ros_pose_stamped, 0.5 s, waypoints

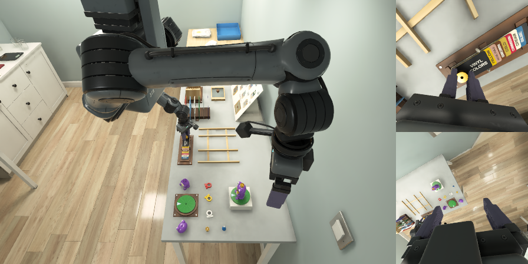R 541 -374 659, 0 0 -100, 0 -100 0, 94. L 71 233 48, 0 0 -100, -47 -88 0, 23. Base. Camera 468 -675 1109, -23 66 -72, 96 28 -5
right_pose: {position: {x: 0.5407, y: -0.3737, z: 0.6592}, orientation: {x: 1.000, y: 0.000, z: 0.000, w: 0.000}}
right_gripper: {position: 0.0940}
left_pose: {position: {x: 0.0707, y: 0.2327, z: 0.0477}, orientation: {x: 0.970, y: -0.244, z: -0.001, w: 0.001}}
left_gripper: {position: 0.0234}
base: {forward: 0.0000, left: 0.0000, turn_left: 0.000}

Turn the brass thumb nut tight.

right_pose: {position: {x: 0.5407, y: -0.3737, z: 0.6593}, orientation: {x: 1.000, y: 0.000, z: 0.000, w: 0.000}}
left_pose: {position: {x: 0.0707, y: 0.2318, z: 0.0478}, orientation: {x: 0.772, y: -0.635, z: -0.003, w: -0.001}}
left_gripper: {position: 0.0155}
base: {forward: -0.0001, left: -0.0002, turn_left: 0.000}
